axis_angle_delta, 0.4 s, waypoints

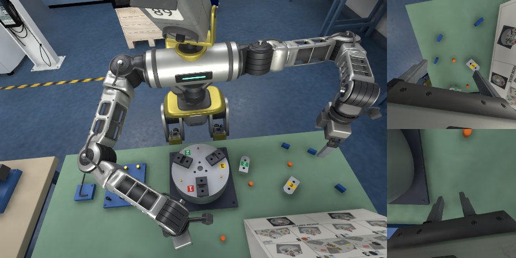R 501 -90 55, 0 0 -100, 97 24 0, 38. L 290 400 182, 0 0 -100, 93 -36 0, 110. Base. Camera 610 -21 757, -59 0 -81, 9 99 -6

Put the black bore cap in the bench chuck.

right position: -3.5 -4.8 0.6; rotation: 0.00 0.02 1.00 13.3
left position: 0.0 0.0 0.0
base: 0.0 0.0 0.0
